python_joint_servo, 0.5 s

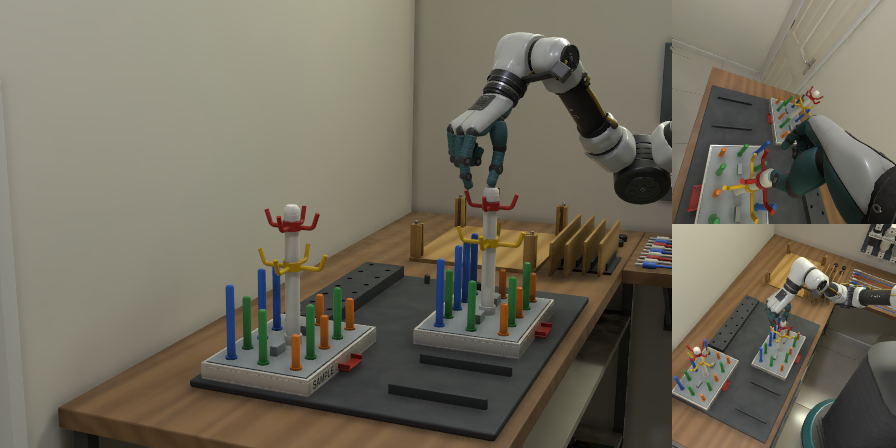R joints 22 42 124 60 -95 5, 457 -287 265, 1 7 -100, 89 45 4, 21, tips 15 22 123, 15 72 125, 6 43 74, -10 41 66, -21 39 60. Torso joints 440. Base. Camera 924 1208 541, -15 -96 -22, -99 16 0
arm.servo_j([0.388, 0.726, 2.156, 1.039, -1.656, 0.089])
arm.gripper.move(0.021)
arm.move_thumb(0.015, 0.022, 0.123)
arm.move_index(0.015, 0.072, 0.125)
arm.move_middle(0.006, 0.043, 0.074)
arm.move_ring(-0.010, 0.041, 0.066)
arm.move_little(-0.021, 0.039, 0.060)
torso.move(0.440)
base.move(0.000, 0.000, 0.000)

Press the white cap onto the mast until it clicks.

arm.servo_j([0.396, 0.730, 2.150, 1.050, -1.660, 0.091])
arm.gripper.move(0.022)
arm.move_thumb(0.015, 0.020, 0.125)
arm.move_ring(-0.010, 0.040, 0.065)
arm.move_little(-0.021, 0.039, 0.059)
torso.move(0.439)
